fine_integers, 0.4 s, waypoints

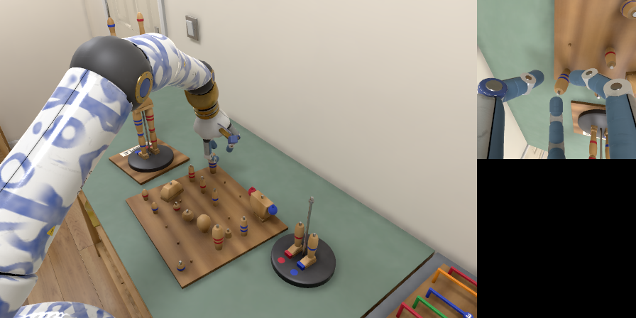R 619 384 121, 29 17 -94, -86 49 -18, 36, tips 0 -26 147, 22 13 147, -22 12 146. Base. Camera 204 -283 624, 48 67 -56, 81 -59 -1
61870,38423,12101,-14392,23993,-60,3552,0,-2603,14677,2239,1312,14652,-2208,1236,14612,0,0,0

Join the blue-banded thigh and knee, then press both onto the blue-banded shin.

62569,43854,11865,-19788,19887,1194,3551,0,-2626,14685,2230,1305,14657,-2233,1259,14623,-23,-8,-3
